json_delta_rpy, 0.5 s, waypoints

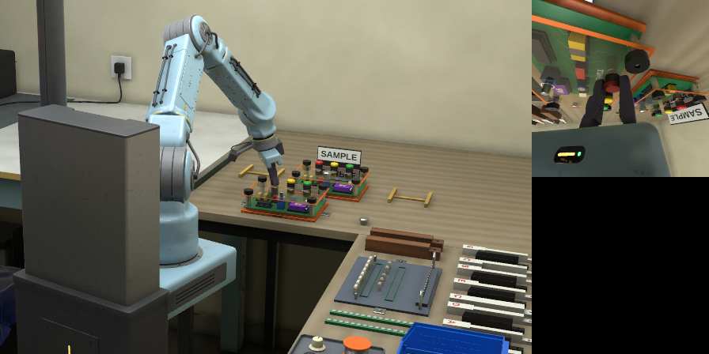R 641 77 67, 19 -19 -96, 72 70 0, 21. Base. Camera -1336 -1071 775, 82 49 -30, 52 -85 4

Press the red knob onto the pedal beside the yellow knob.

{"arm": {"position": {"x": 1.2, "y": -0.9, "z": -14.3}, "rotation": {"roll": 0.1, "pitch": 0.3, "yaw": -0.6}, "grip": 0.00}, "base": {"forward": 0.2, "left": 0.1, "turn_left": 0.0}}
